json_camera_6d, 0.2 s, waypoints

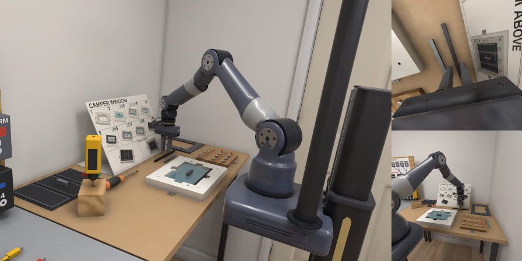R -143 90 1358, -11 96 25, -91 -20 37, 20. Base. Camera 481, 11 -96 -25
{"arm": {"position": [-0.143, 0.090, 1.358], "rotation": [-0.403, 0.191, -0.895, -0.909, -0.197, 0.367], "gripper": 0.020}, "base": [0.000, 0.000, 0.000]}

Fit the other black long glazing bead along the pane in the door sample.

{"arm": {"position": [-0.144, 0.104, 1.362], "rotation": [-0.403, 0.191, -0.895, -0.909, -0.198, 0.367], "gripper": 0.020}, "base": [0.000, 0.000, 0.000]}
